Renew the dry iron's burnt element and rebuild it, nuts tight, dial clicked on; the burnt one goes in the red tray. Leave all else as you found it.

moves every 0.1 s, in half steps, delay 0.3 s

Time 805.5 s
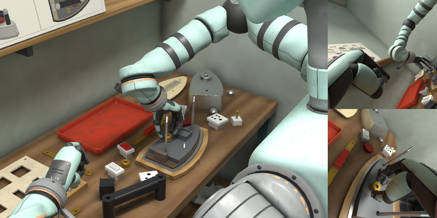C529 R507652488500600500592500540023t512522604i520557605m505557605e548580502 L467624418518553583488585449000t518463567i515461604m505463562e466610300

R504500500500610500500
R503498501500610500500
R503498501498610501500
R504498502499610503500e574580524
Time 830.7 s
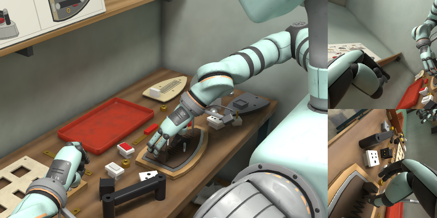C529 R505651470476593529424500435044t513511604i520568605m506567605e590599517 L467624418518553583488585449000t518463567i515461604m505463562e466610300

R500504500t500502500i500496500m500497500e502518499
R500504500t500503500m500496500e502518499
R502502499t499500501m500497501e502518499
R502502499t500508498i500497499m500496499e504518500
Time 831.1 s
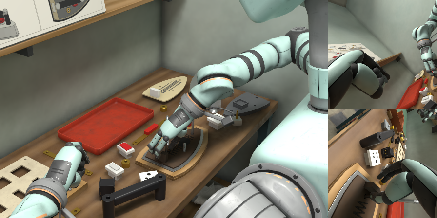C529 R505653471476593529423500436024t513523603i520559605m506559604e591603517 L467624418518553583488585449000t518463567i515461604m505463562e466610300

R502504499t502522493i499490497m499490497e501516497
R502506499t500502500i500497500m500499500e501516497
R502510499t501509498i499494499m500495499e502522496
R502516499t500491503i501505502m500504502e504526495
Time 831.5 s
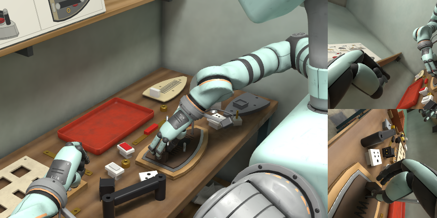C529 R505654471476593529423500436014t513528603i520554604m505554604e591607516 L467624418518553583488585449000t518463567i515461604m505463562e466610300

R500512500t500491502
R500504500t500489502m500504502
Rt500495501i500502500
Rt500501500m500500499
